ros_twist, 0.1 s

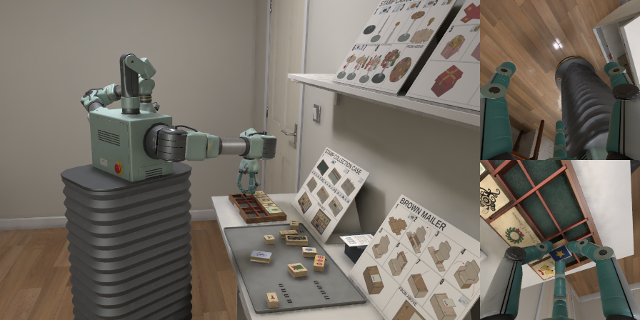R 566 -72 886, 0 0 -100, 0 100 0, 27, tips 0 -21 147, 19 11 146, -19 11 147. L 303 331 1114, 0 -1 -100, 76 -65 0, 142, tips 0 82 147, 71 -41 147, -71 -41 147. Base. Camera -797 -1339 1507, 69 68 -25, 70 -71 2

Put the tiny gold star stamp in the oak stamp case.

right_twist: {linear: {x: -0.005, y: -0.006, z: -0.002}, angular: {x: 0.00, y: 0.00, z: 0.00}}
right_gripper: {position: 0.012}
right_thumb: {thumb_x: 0.000, thumb_y: 0.000, thumb_z: 0.000}
right_index: {index_x: 0.000, index_y: 0.000, index_z: 0.000}
right_middle: {middle_x: 0.000, middle_y: 0.000, middle_z: 0.000}
left_twist: {linear: {x: 0.000, y: 0.000, z: 0.000}, angular: {x: 0.00, y: 0.00, z: 0.00}}
left_gripper: {position: 0.142}
left_thumb: {thumb_x: 0.000, thumb_y: 0.000, thumb_z: 0.000}
left_index: {index_x: 0.000, index_y: 0.000, index_z: 0.000}
left_middle: {middle_x: 0.000, middle_y: 0.000, middle_z: 0.000}
cmd_vel: {linear: {x: 0.000, y: 0.000}, angular: {z: 0.00}}
